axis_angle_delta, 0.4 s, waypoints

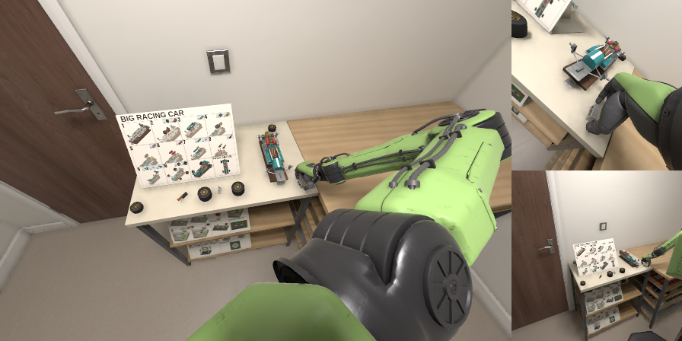R 347 -477 23, 0 0 -100, 97 -25 0, 29, tips 15 17 124, 15 77 125, 6 44 74, -10 40 66. Base. Head -38 52. Camera 109 -47 684, 48 -38 -79, -61 -79 0

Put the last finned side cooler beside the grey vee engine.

position: 0.0 0.0 0.0; gripper: 1.8; thumb: 0.0 0.7 0.0; index: 0.0 -0.6 0.0; middle: 0.0 0.0 0.0; ring: 0.0 0.0 0.0
base: 0.0 0.0 0.0
